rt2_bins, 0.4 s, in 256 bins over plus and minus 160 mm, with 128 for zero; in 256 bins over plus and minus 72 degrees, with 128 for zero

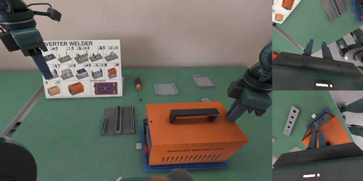R 433 -184 979, 0 0 -100, -99 11 0, 8. L 329 369 1097, -1 0 -100, -50 -87 0, 30. Base. Head 17 41. Camera 110 25 1297, 72 23 -66, 30 -95 0

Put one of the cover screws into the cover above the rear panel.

0 128 128 128 128 128 128 202 128 128 128 128 128 128 186 128 128 128 128 128
